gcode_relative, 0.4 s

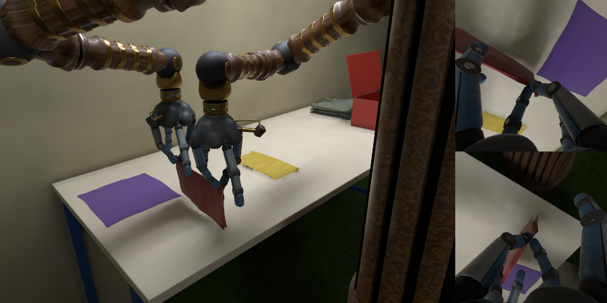R 370 106 156, 0 1 -100, 31 95 1, 0, tips 0 -10 180, 116 0 177, 0 8 180, -116 0 177. L 585 89 157, 0 0 -100, 34 94 0, 0, tips 0 11 181, 116 0 177, 1 -8 181, -116 0 177. Base. Camera -215 594 533, 70 -62 -36, -68 -74 -4

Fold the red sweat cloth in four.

T1 G91 G1 X7.3 Y-43.5 Z-0.9
T2 G91 G1 X6.6 Y-43.6 Z-1.2
